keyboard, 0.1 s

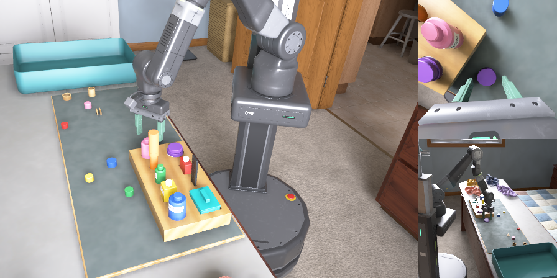R -135 639 978, 0 100 0, -91 0 41, 65. Base. Camera 1400, 4 55 83, 100 -8 0

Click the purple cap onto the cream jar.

> f7
